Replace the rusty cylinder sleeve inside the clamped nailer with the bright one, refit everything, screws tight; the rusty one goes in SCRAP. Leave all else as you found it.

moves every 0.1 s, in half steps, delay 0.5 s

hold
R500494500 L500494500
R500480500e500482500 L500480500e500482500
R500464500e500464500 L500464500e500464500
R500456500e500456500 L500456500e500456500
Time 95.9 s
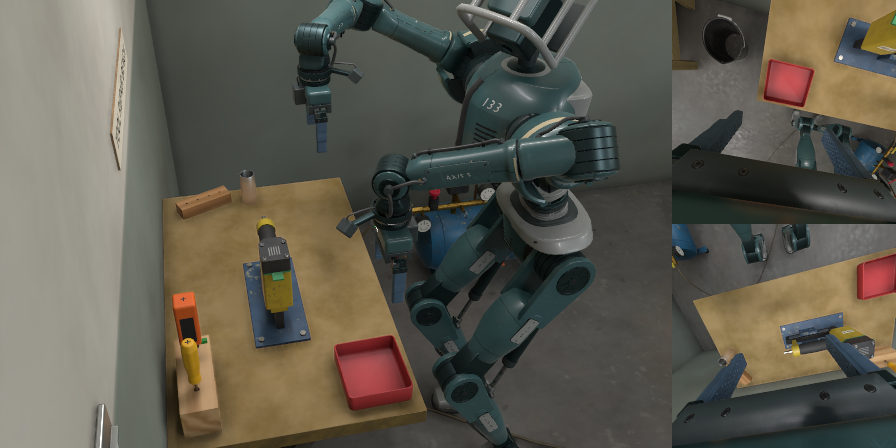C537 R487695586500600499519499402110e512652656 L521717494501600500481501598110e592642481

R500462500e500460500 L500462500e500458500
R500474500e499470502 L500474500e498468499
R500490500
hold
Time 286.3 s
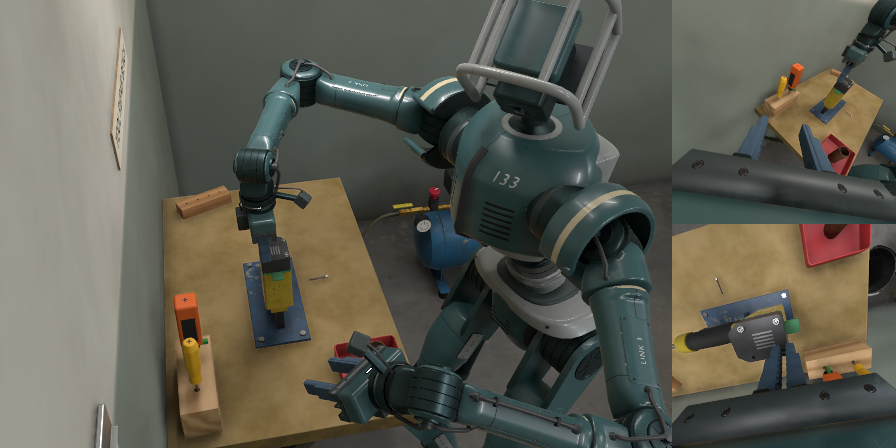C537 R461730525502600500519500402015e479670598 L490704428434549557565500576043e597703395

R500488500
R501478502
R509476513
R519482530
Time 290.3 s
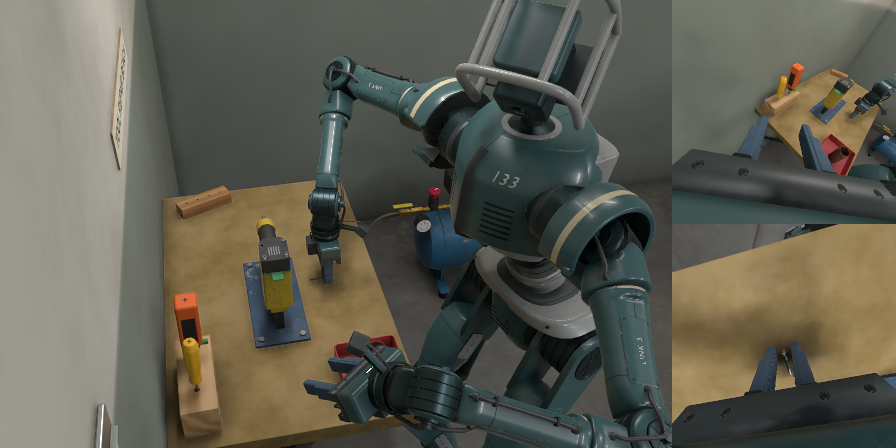C537 R490785573500600500519500402021e503685631 L490704428434549557565500576043e597703395

hold
hold
hold
R499486498
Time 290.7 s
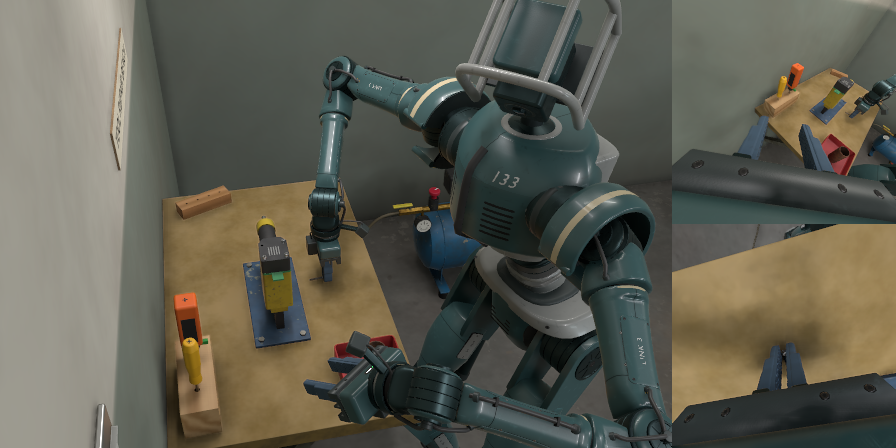C537 R490785573500600500519500402008e503685631 L490704428434549557565500576043e597703395

R495470496
R478450490
R459432482
R446420477
R439420474
R430436474
R429454478
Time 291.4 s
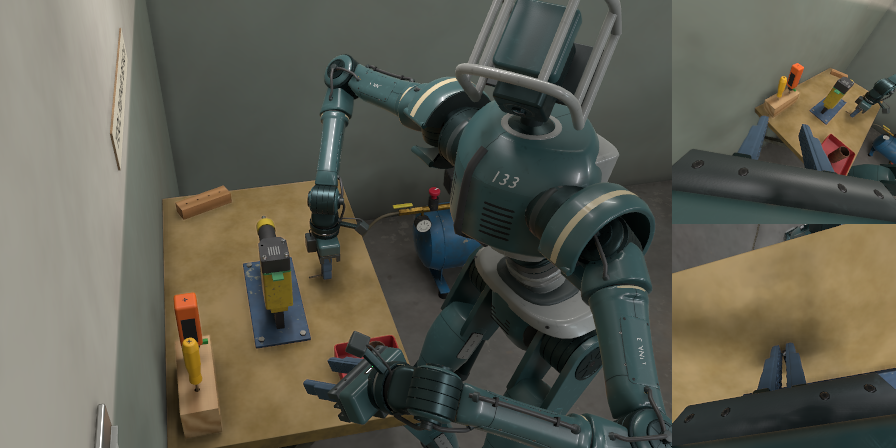C537 R489781572500600500519500402008e505683633 L490704428434549557566500576043e597703395

R448462485
R471464494
R486460498
R494458500
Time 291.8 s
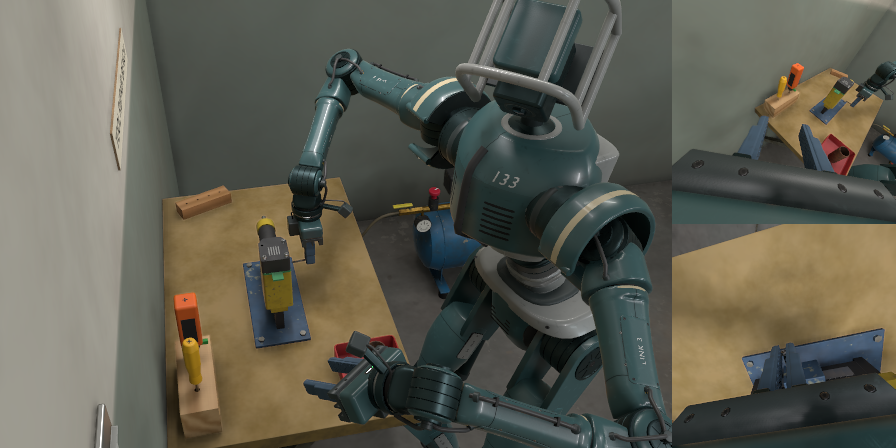C537 R477764567500600500519500402008e502681631 L490704428434549557565500576043e597703395

R492456498
R488458497
R485462496
R483462495
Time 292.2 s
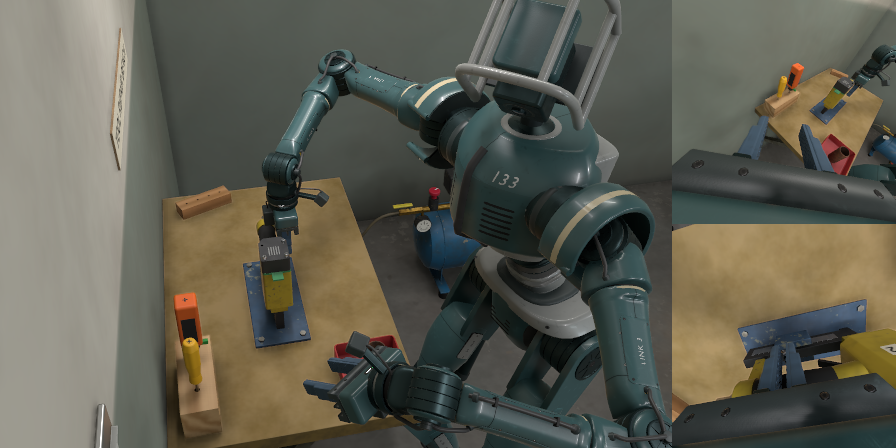C537 R467755565500600500519500402008e500679629 L490704428434549557565500576043e597703395

R487462496
R492458498
R496442493e501484498
R497428482e492478492
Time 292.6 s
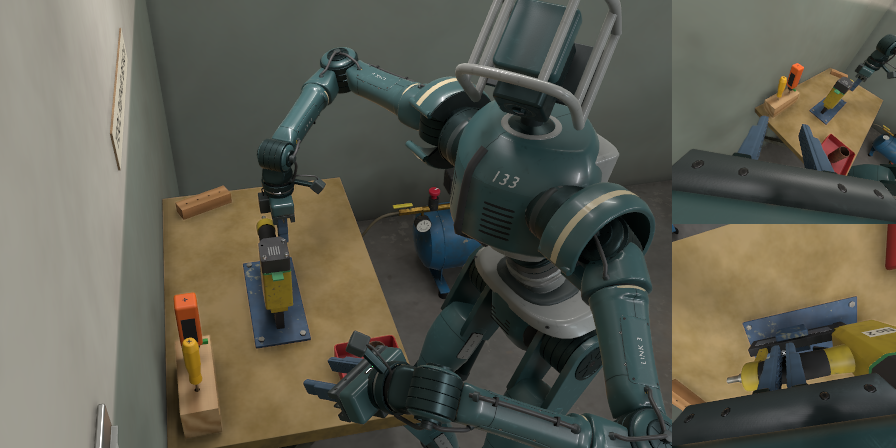C537 R466747565501600500519500402008e500678629 L491704428434549557566500576043e597703395

R493428459
R487434434
R483438420
R482444418
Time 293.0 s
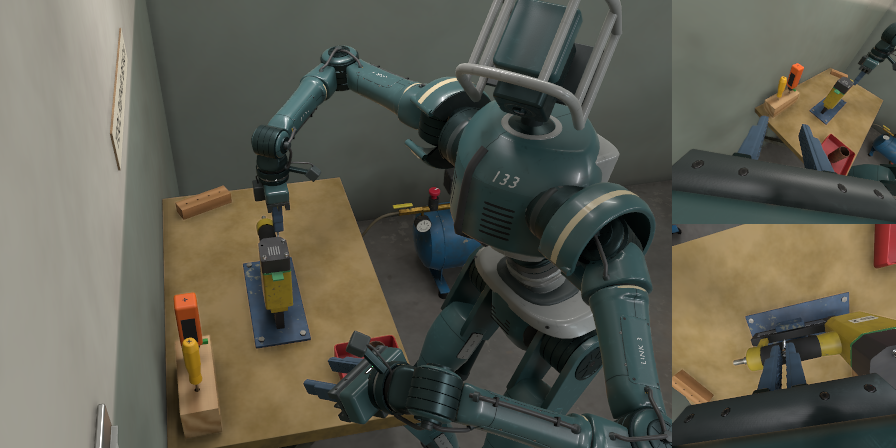C537 R464737564500600500519500402008e500676629 L490704428434549557565500576043e597703395

R482464422
R483490433
R490510456
R496518478
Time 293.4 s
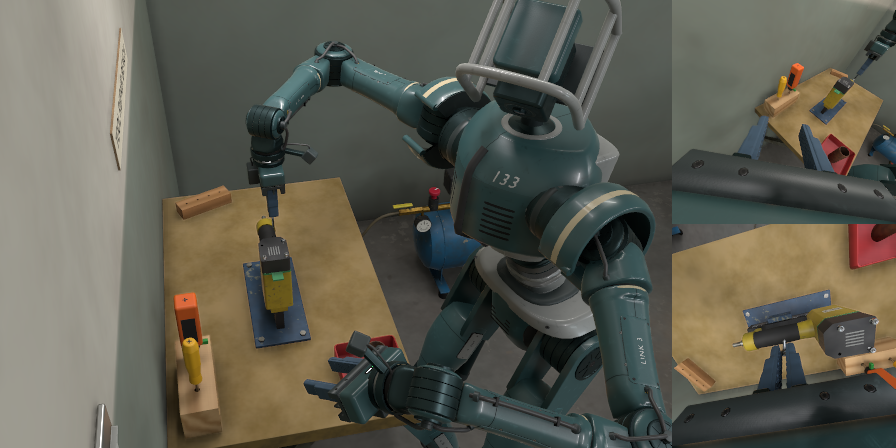C537 R462722553500600500519500402008e491670620 L490704428434549557565500576043e597703395

R500512494
R500504500
hold
hold
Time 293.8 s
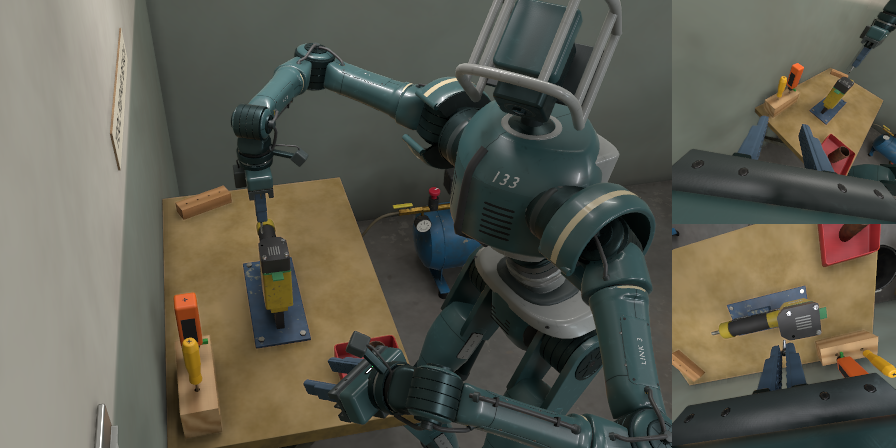C537 R458716537500600500519500402008e483667607 L490704428434549557565500576043e597703395

hold
hold
hold
R501506502501500498500e501492498
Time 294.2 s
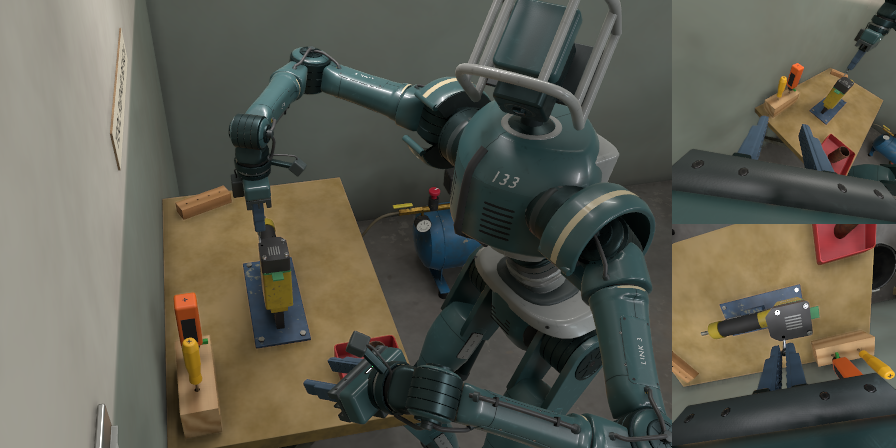C537 R458718536500600500519500402008e483668607 L490704428434549557565500576043e597703395

R503510503502500494500e500498500
R504508501e499502498
hold
R500502500
R500506500
R500510500
R500508500
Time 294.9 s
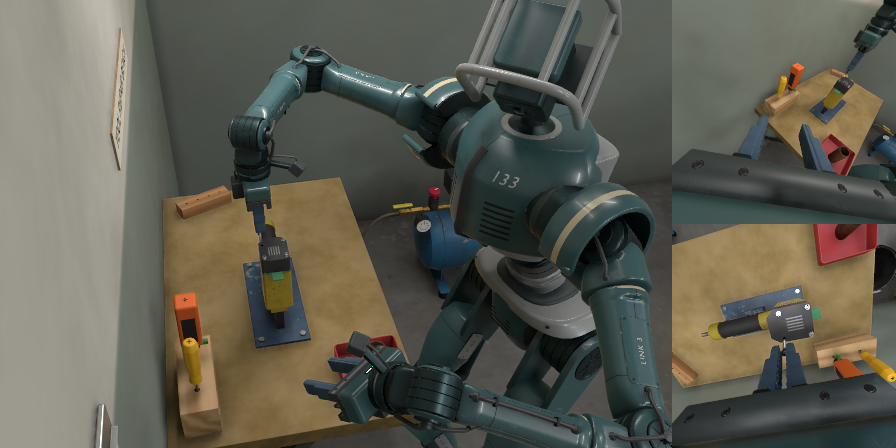C537 R459719536503600500519500402008e483667607 L490704428434549557565500576043e597703395

R500504500
hold
hold
R500512500
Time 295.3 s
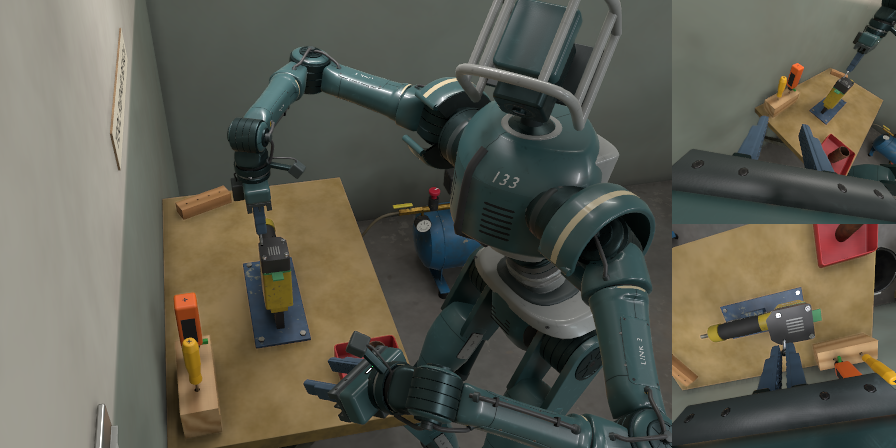C537 R459721536503600500519500402008e483668607 L490704428434549557565500576043e597703395

R500522500
R500530500
R500532500
R500528500
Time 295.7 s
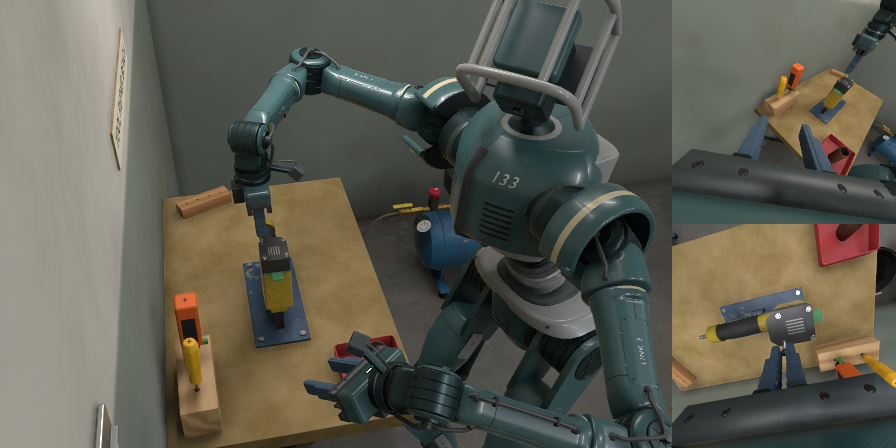C537 R459721536503600500519500402008e483668607 L490704428434549557565500576043e597703395

R500518500
R500508500
hold
hold
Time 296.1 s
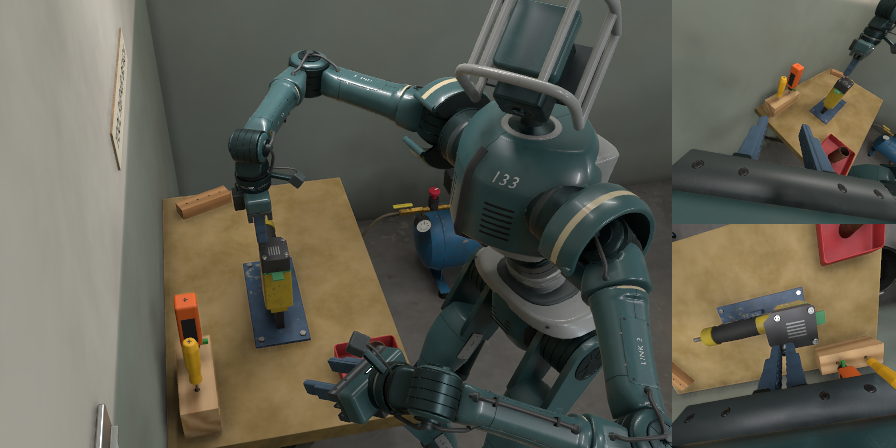C537 R459727536503600500519500402008e483670607 L490704428434549557565500576043e597703395

R499504502500500500513
hold
R499502502
hold
hold
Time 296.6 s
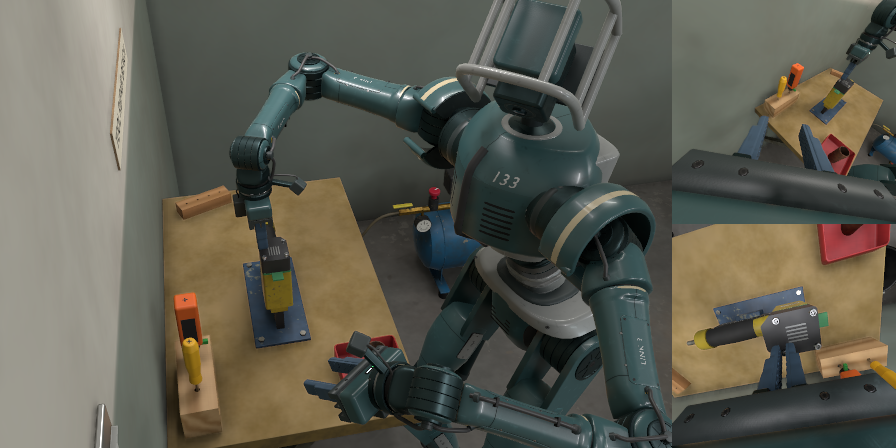C537 R459729536503600500519500402008e482671607 L491704428434549557565500576043e597703395

hold
R500490500
R499478498
R488472484
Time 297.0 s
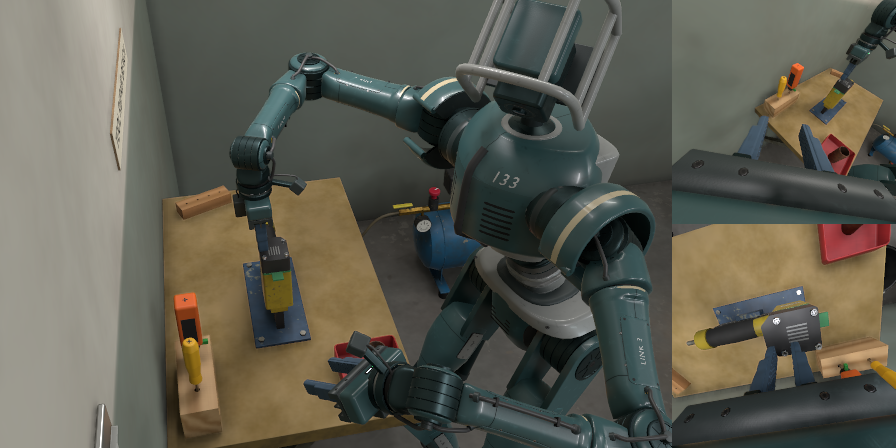C537 R459730536503600500519499402021e483671607 L490704428434549557565500576043e597703395

R475476470
R458488449
R443496430501498502540
R435500420501498502540e472494407
R432500417499498502540e478492400
R430502416499498504538
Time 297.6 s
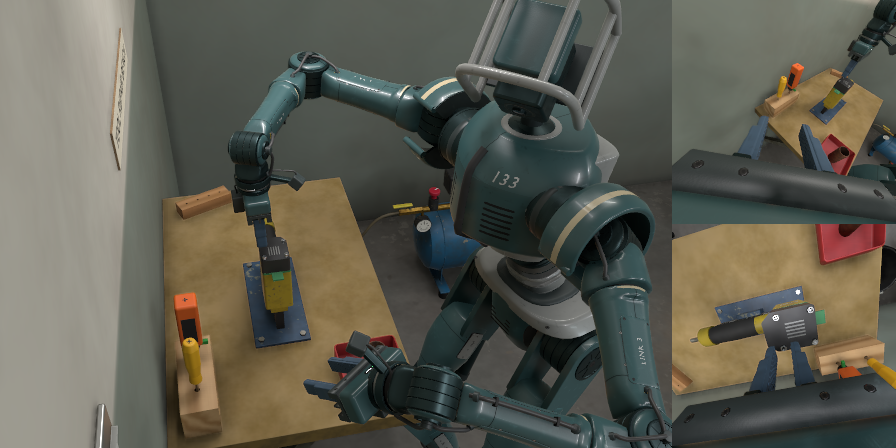C537 R457725534503600500519500402021e481669603 L491704428434549557565500576043e597703395

R432502417499498504500
R435502421
R441500429499498502500
R458500449
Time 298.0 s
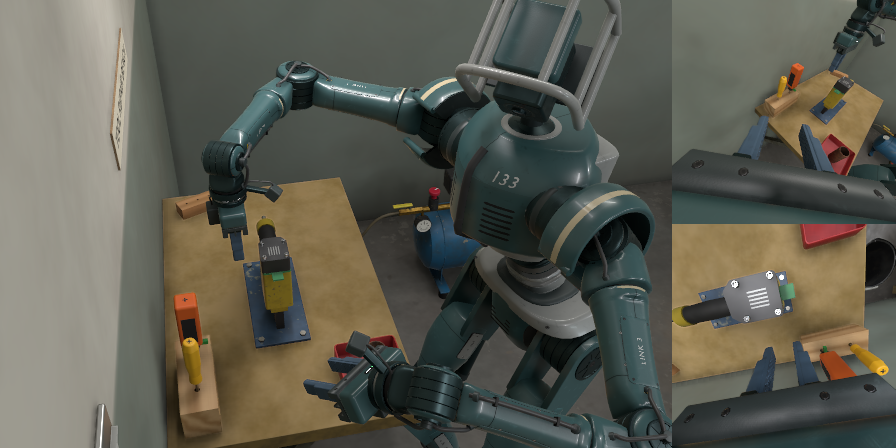C537 R444724519502600501520500402035e475668583 L490704428434549557565500576043e597703395

R476500468
R487500486
hold
R498502501499500502500
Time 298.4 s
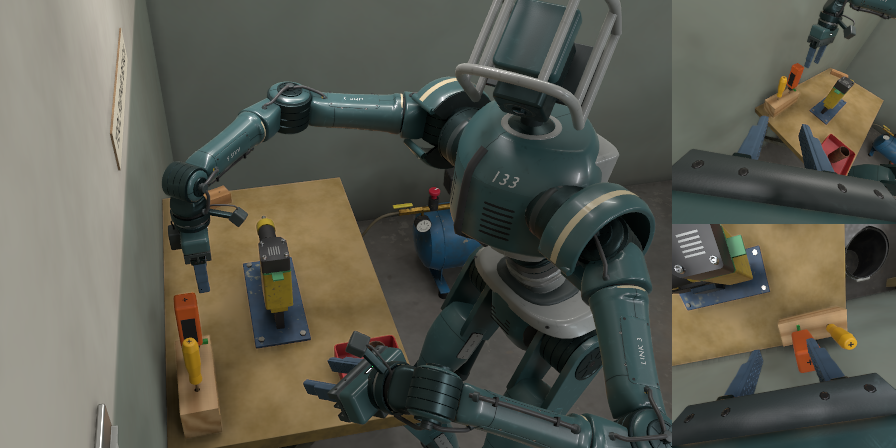C537 R430724502501600500521500402068e475670558 L490704428434549557565500576043e597703395

R499500502
R500500500
hold
hold
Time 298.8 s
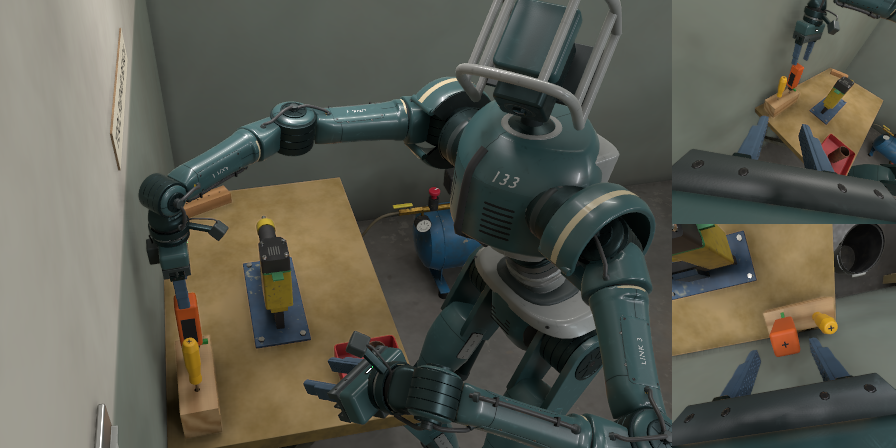C537 R425724496501600500522500402068e476671550 L490704428434549557565500576043e597703395

hold
R500510500500500500494
R500522500
R500538500
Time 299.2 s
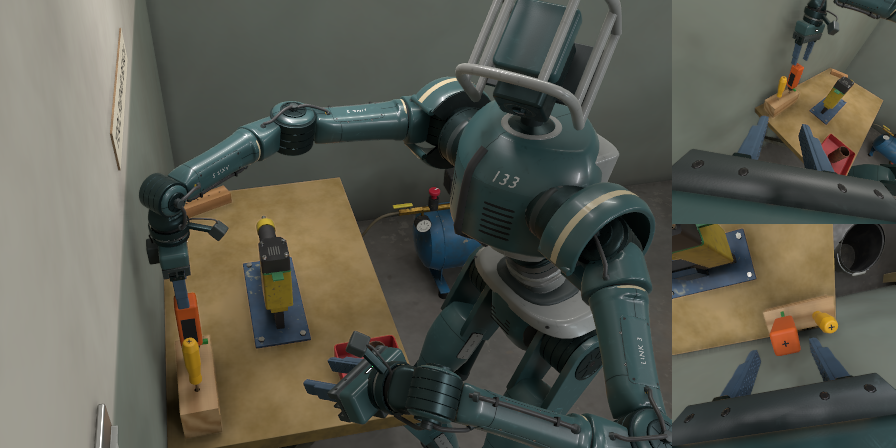C537 R425724496500600500522500402068e476671551 L490704428434549557565500576043e597703395

R502546499
R502550499
R502552499
R501552498
R501550498
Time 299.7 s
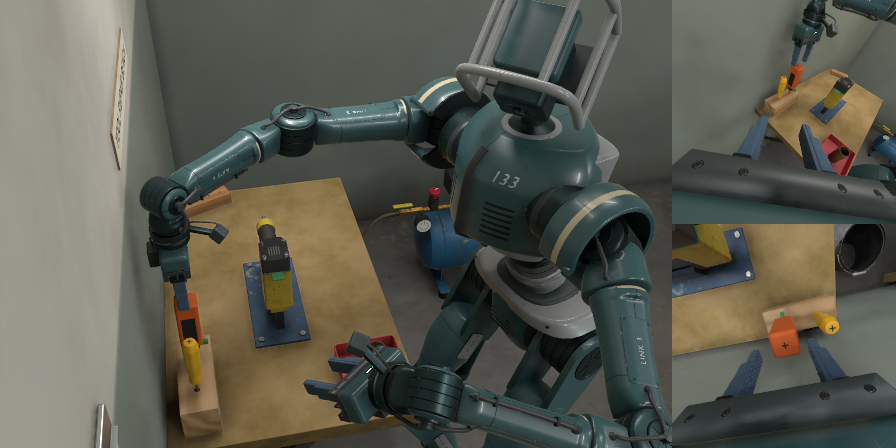C537 R425727496500600500522500402062e476673551 L490704428434549557565500576043e597703395

R502540499
R502526499
R500514500
hold
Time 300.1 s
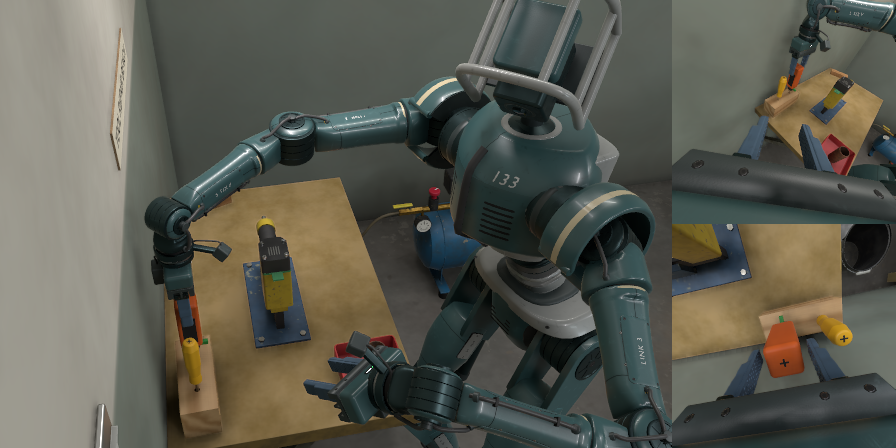C537 R426739495500600500522500402062e476679550 L490704428434549557565500576043e597703395

hold
R500498500500500500460
R500498500500500500460
R500500500500500500460
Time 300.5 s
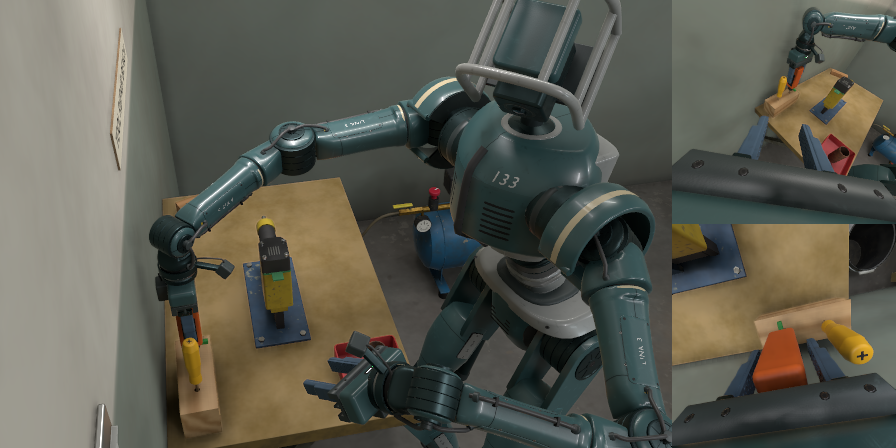C537 R426746495500600500522500402062e476682550 L490704428434549557565500576043e597703395

R500500500500500500460
R501500498500500500460
R501500498500500500490
R501500498498500499490
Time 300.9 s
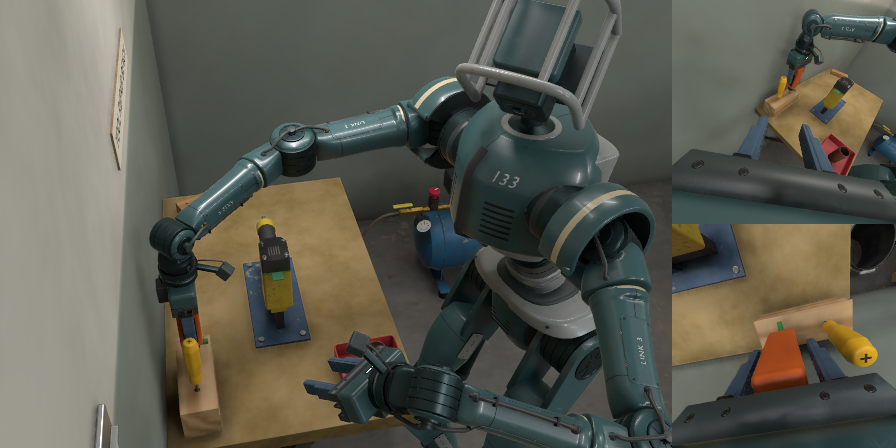C537 R426747495500600500522500402055e476682550 L490704428434549557565500576043e597703395

R500500500498500499490
hold
hold
R501500498
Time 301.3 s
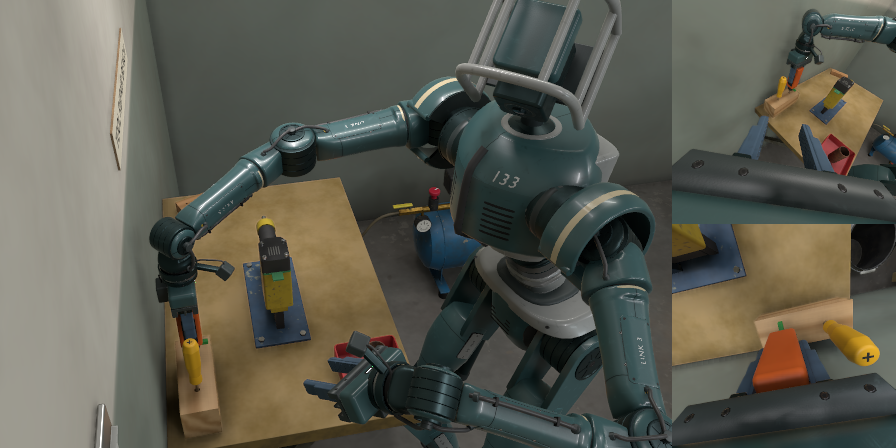C537 R426747495500600501522501402042e476682549 L490704428434549557566500576043e597703395

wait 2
R501488498 L496498513500502500532
R501474498 L491498531500506500500
R500452500 L482494557500510500500
R500434500 L475492580500516500500
R499426502 L470490598500520500500
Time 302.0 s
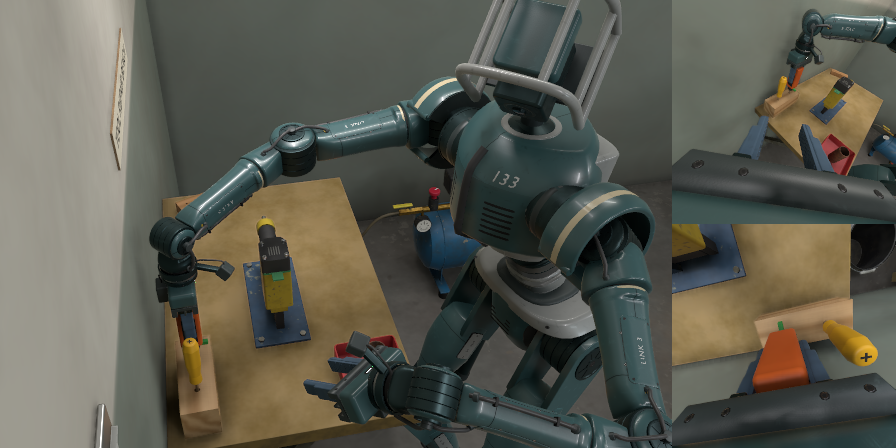C537 R426747495500600500522500402042e476682550 L490704428434549557565500576043e597703395

R503428505 L468490605500520500500
R517432521 L468488607500520500500
R532434542 L470488608500522500500
R541432555 L470488608500522500500
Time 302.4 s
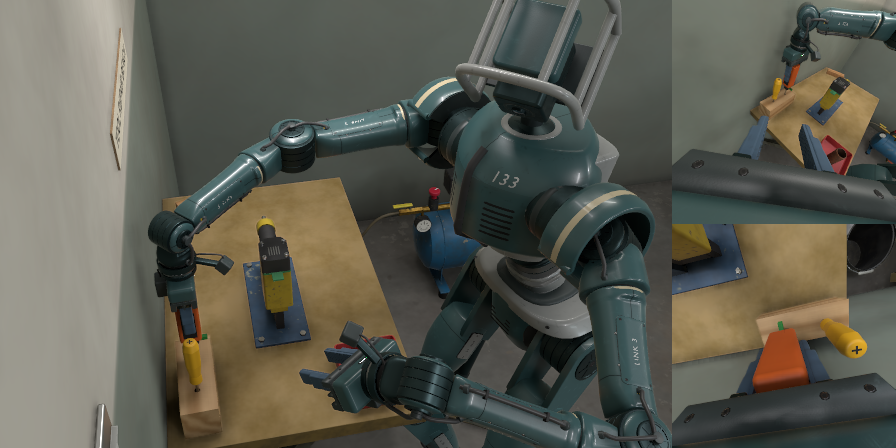C537 R426739495500600500522500402042e476677551 L488703437438549561570500572043e589705396

R545430561500502500500 L468488607500520500500e420490540
R549430562 L468490607500520500500
R551432564e511464580 L468490607500520500500
R549432564501502498500e515468573 L468490605500520500500
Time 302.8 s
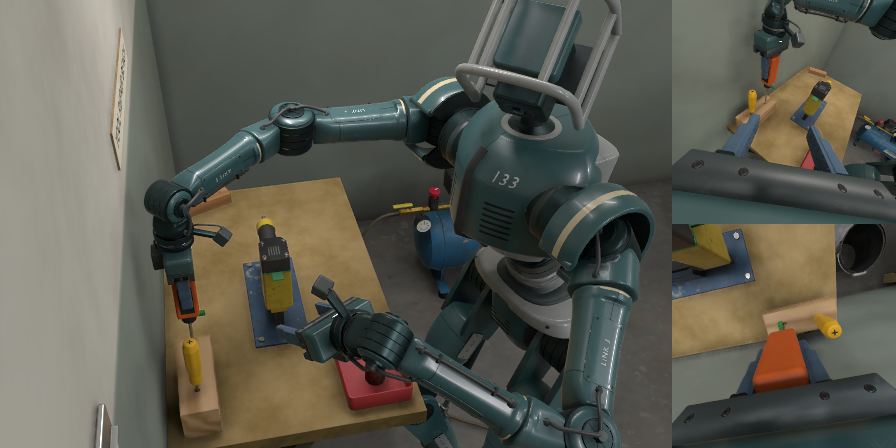C537 R428724498500600500522500402042e475669560 L481701460448549570580500560075e572707403

R549430564e518470568 L468488605500522500500
R549430564 L468488605500522500500
R549434564 L469488603500520500500
R546446559501502498500 L470488598499518502500
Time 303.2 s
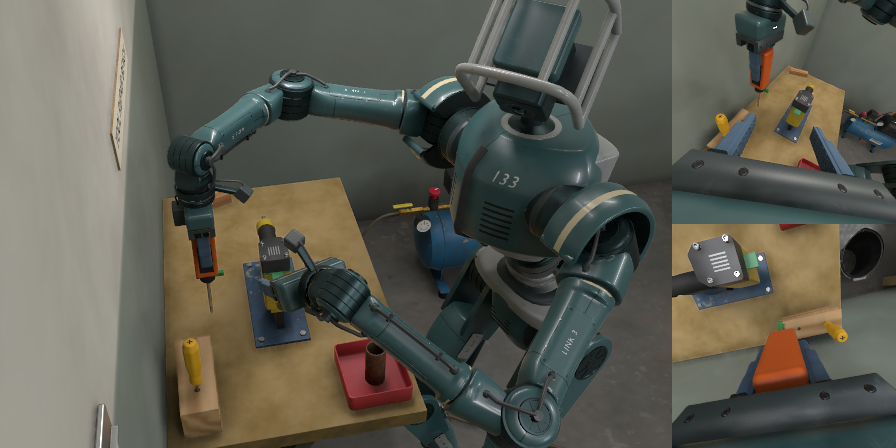C537 R439709511499600500521500402042e476661579 L474698484460550577589500546075e554705413

R541462553 L473490588501516502500
R532482540 L480494563502512501500
R520496524 L488496536500506500500
R509500511 L494496515500502500500
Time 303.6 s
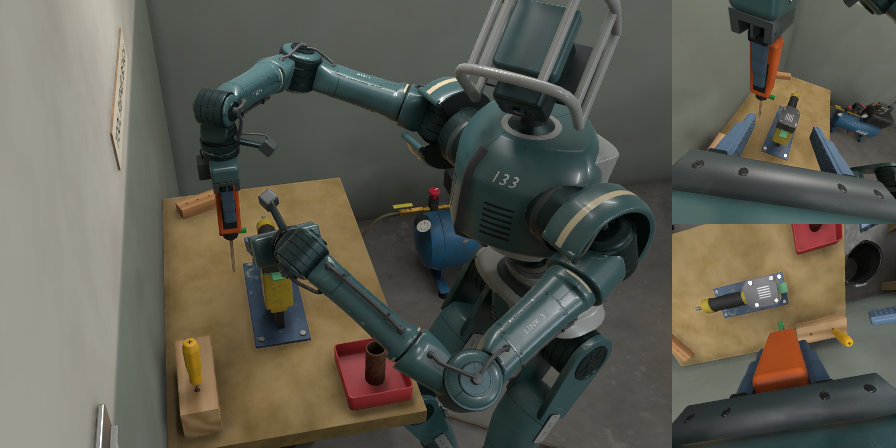C537 R449694525500600500520500402042e480656593 L467696507474550583595499531075e538700429

L499498504
hold
hold
hold
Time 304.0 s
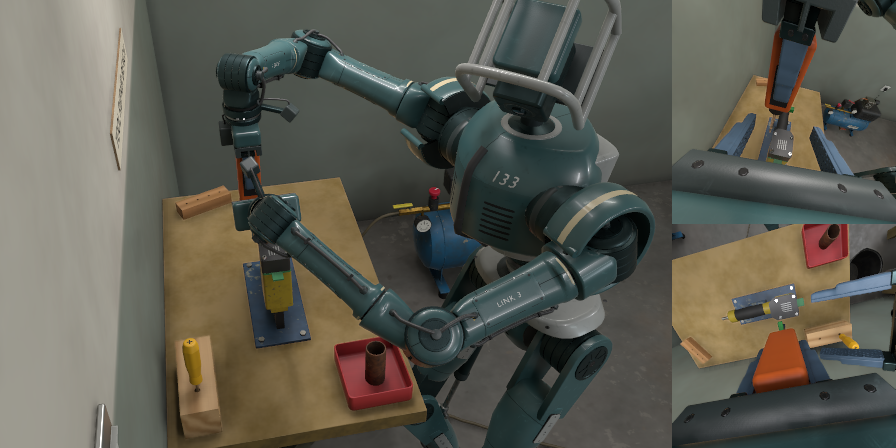C537 R457688535500600500520500402042e483656602 L462694524483550585598500520075e531697442

hold
hold
L499506510
L495514524
L492524542e491500524
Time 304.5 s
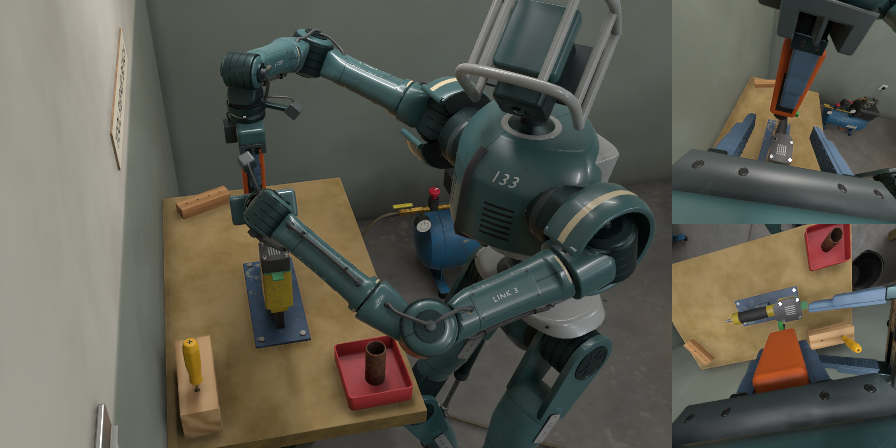C537 R458688536500600500520500402042e484656603 L462694525483549585598500519075e531696443

L490530551
L490530551
L488526544
L480516526
L476506506
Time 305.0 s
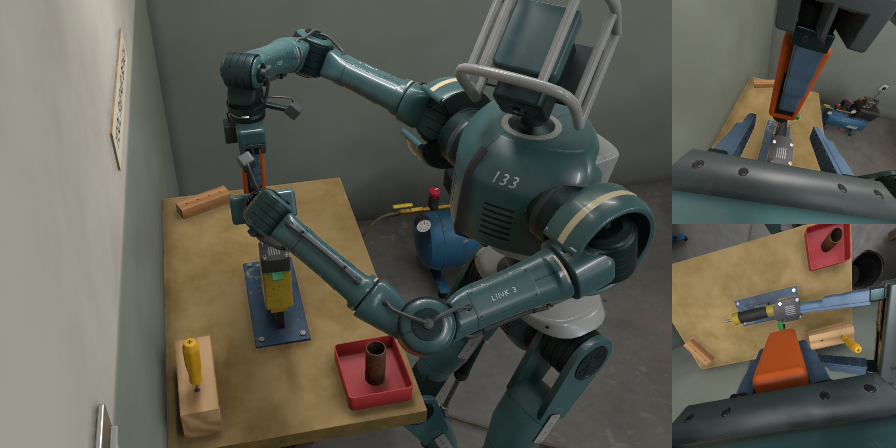C537 R458688536500600500520500402042e484656603 L461697530484549585598500519075e530697446

L476500497
L481498495
L494494490
R502500501500502500500 L511490484
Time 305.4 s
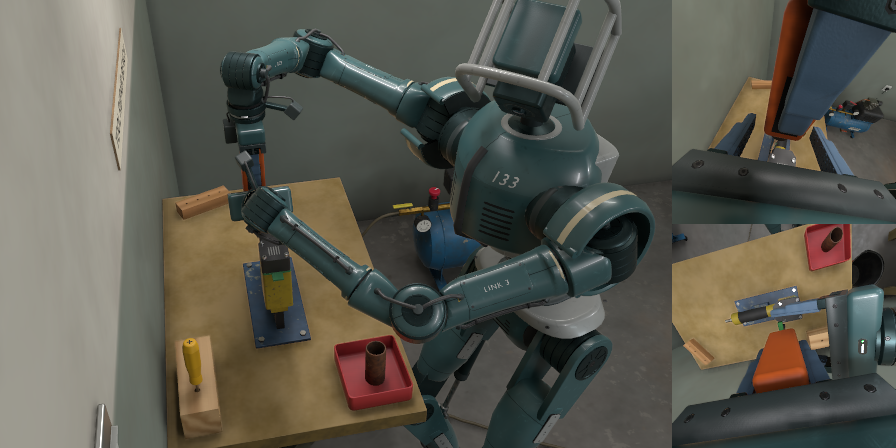C537 R458688536500600500520500402042e484656603 L458702539484549585598500519075e528697454

L516480467
L515474454
L511476460
L508484473
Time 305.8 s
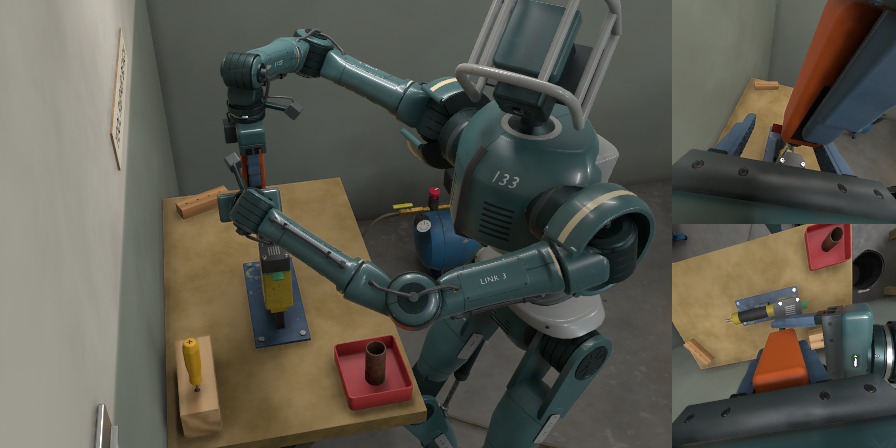C537 R458688536500600500520500402042e484656603 L454702538484549585598500519075e527695457

R500498500 L506490487
hold
L500500500
hold
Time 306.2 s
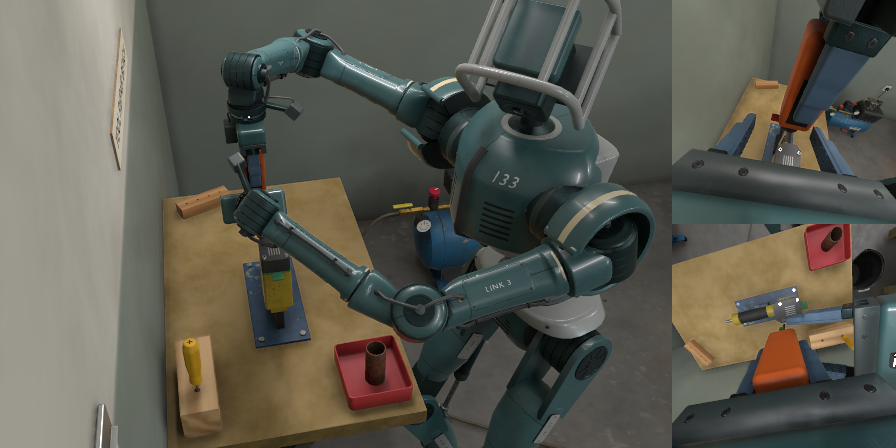C537 R458688536500600500519500402042e484656603 L457697530483549585598500519075e529695449

hold
hold
R506508500 L503494490
R511516499 L505486476
R510522501 L512480451500498500500e512492458
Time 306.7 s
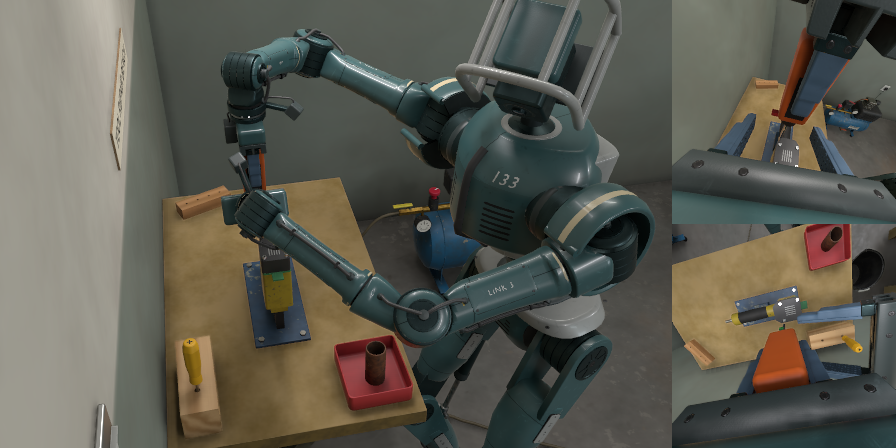C537 R458688536500600500519500402042e484656603 L457696528483549585598500519075e529695448

R504522499 L519480431500494500500e523502440
R502520499 L526490414500488500500e536514425
R500524500 L531504405500484500500
R498526499 L530514400500480500500
L530516400500480500500
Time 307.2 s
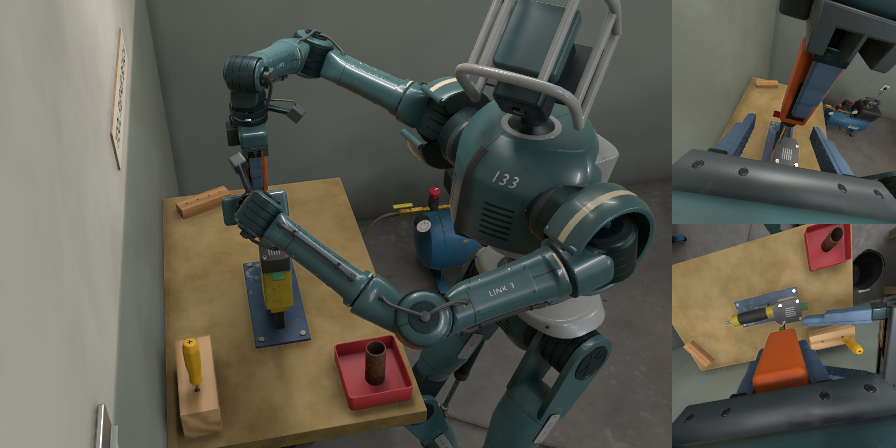C537 R459691536500600500519500402042e484657604 L458694525483549585598500519075e530695443

L532516401501480498500
L532516401501480498500
L530516400501480498500
R498526501 L530516400500480500500e576508444
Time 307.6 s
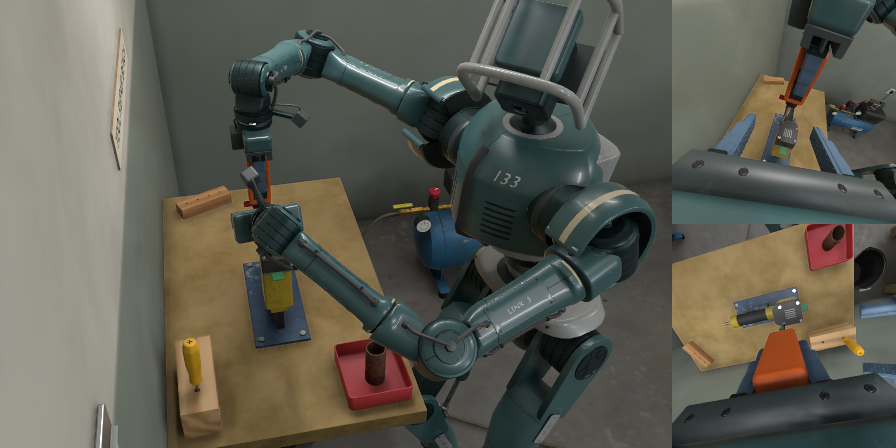C537 R460692536499600500519500402042e484657604 L465693505474549583596501530075e540699426

L532514401498480499500
L532514401498480499500
R498526499 L530516400501480498500
L530516400501480498500
